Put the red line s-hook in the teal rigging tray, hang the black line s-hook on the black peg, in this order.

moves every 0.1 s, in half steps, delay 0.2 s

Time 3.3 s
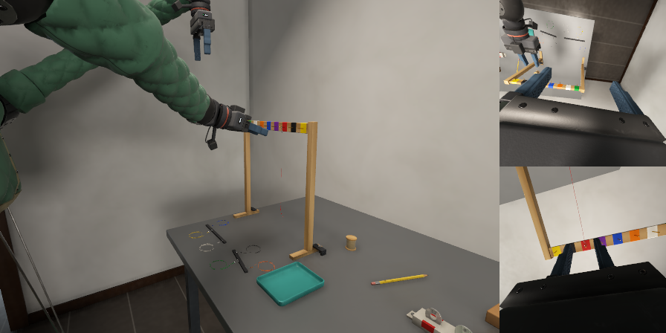C512 R512520451580534549448500585040e446470303 L461457488500600500456500590110e353423553

R513494510500500500497
R531492519
R549490532500500500497
R559488537e526492560 L496498503
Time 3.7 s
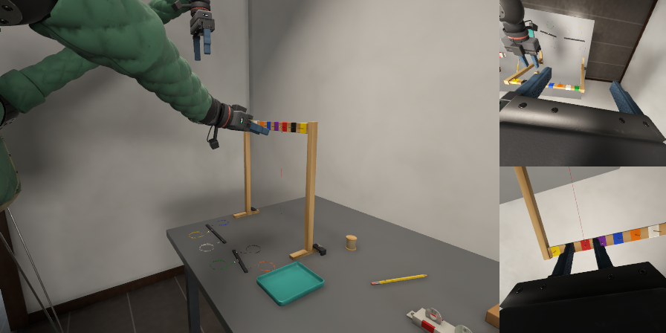C512 R514520452580534549448500585037e446470304 L461457488500600500456500590110e353423553

R554490535500502500497
R538492526
R524494515500500500497
R512494507
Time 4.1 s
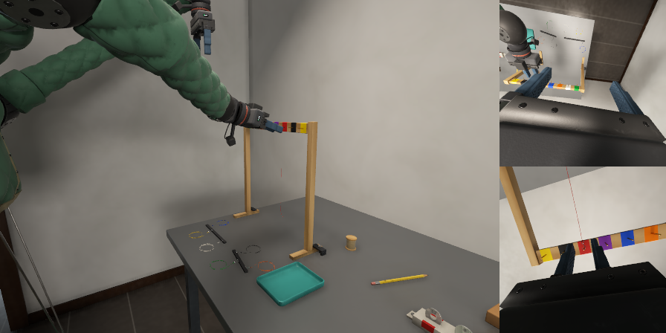C512 R525519459580534549448500586031e450468313 L462458488500600500456500590110e353423553

R503496504499500497497
L496496500
R496496503500500500497
hold
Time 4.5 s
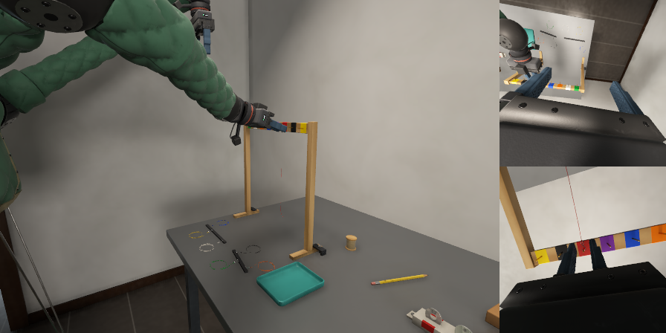C512 R529518461580534549448500586025e451468316 L461457488500600500456500590110e353423553

R497496501500500500497
hold
R497496501500500500497
hold
